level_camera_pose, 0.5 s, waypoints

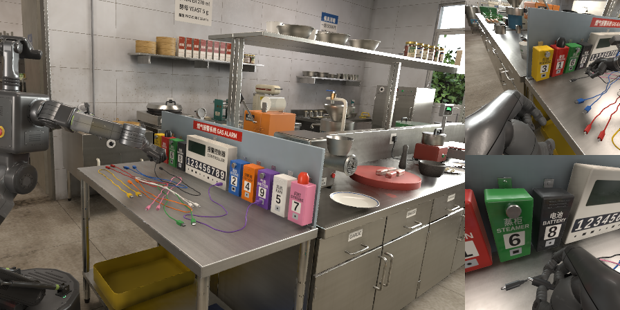R -368 473 1871, 2 88 48, 100 1 -6, 0, tips 18 35 105, 19 57 107, 6 43 65, -10 41 57, -22 41 53. L -722 392 2062, 27 74 -61, -91 0 -41, 13, tips 15 -27 124, 15 -66 125, 6 -44 74, -10 -41 66, -21 -39 59. Base. Camera 526, 1 21 98, 100 -6 0
R408618718502588548600501494000t500500500i500500500m500500500r500500500l500500500 L320598765527574439409500459013t500500500i500500500m500500500r500500500l500500500 B500500500

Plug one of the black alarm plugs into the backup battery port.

R416618710525590536582501442001t502515492i502486491m500501498r499502498l500501498 L320598765527575439409499459013t500500499l501500500
